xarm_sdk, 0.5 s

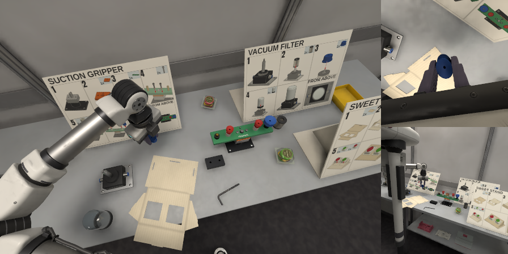R 643 40 119, -1 0 -100, 69 -72 -1, 25. Base. Camera 354 -57 655, 49 -7 -87, -21 -98 -4
arm.set_servo_cartesian([642.7, 40.5, 118.9, -179.6, 0.0, 43.8])
arm.set_gripper_position(194)
base.move(0.0, 0.0, 0.0)

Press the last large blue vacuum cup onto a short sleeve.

arm.set_servo_cartesian([626.3, -85.1, 150.6, -179.6, 0.3, 52.0])
arm.set_gripper_position(121)
base.move(0.0, -0.1, 0.0)
